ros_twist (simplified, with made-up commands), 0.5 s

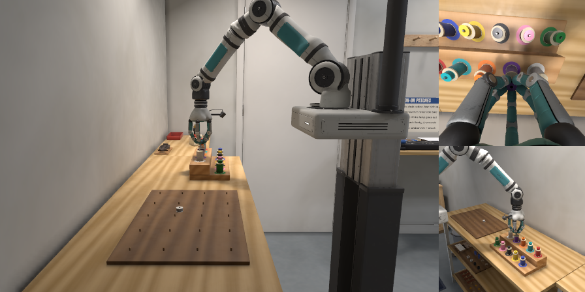R 524 -309 150, 0 0 -100, 78 63 0, 15, tips 0 -15 147, 14 -5 146, 9 12 148, -10 14 147, -16 -5 147. Base. Camera 455 1190 396, -1 -98 -18, -100 1 1

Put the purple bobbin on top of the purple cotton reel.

twist: {linear: {x: 0.000, y: 0.000, z: -0.025}, angular: {x: 0.00, y: 0.00, z: 0.00}}
gripper: {position: 0.000}
thumb: {thumb_x: 0.000, thumb_y: 0.000, thumb_z: 0.000}
index: {index_x: 0.000, index_y: 0.000, index_z: 0.000}
middle: {middle_x: 0.000, middle_y: 0.000, middle_z: 0.000}
ring: {ring_x: 0.000, ring_y: 0.000, ring_z: 0.000}
little: {little_x: 0.000, little_y: 0.000, little_z: 0.000}
cmd_vel: {linear: {x: 0.000, y: 0.000}, angular: {z: 0.000}}
